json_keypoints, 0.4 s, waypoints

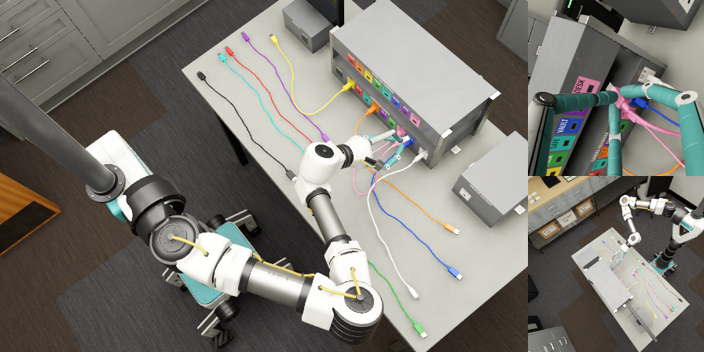R 632 -259 183, 82 -12 -56, -55 8 -83, 6, tips 0 -4 196, 11 5 198, -10 4 198. Base. Camera 144 -611 1428, 11 38 -92, 79 -60 -15
{"arm": {"points": [533.4, -244.0, 250.2, 638.9, -259.9, 193.9, 624.8, -257.7, 172.6], "thumb": [0.0, -3.8, 195.9], "index": [11.4, 5.1, 198.0], "middle": [-10.4, 4.3, 198.4]}, "base": [0.0, 0.0, 0.000]}

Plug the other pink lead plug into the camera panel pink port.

{"arm": {"points": [564.7, -237.4, 246.5, 675.0, -237.7, 195.9, 654.9, -237.6, 165.3], "thumb": [0.0, 6.2, 191.9], "index": [-17.1, -5.9, 185.4], "middle": [18.7, -6.6, 184.5]}, "base": [0.1, 0.3, 0.000]}
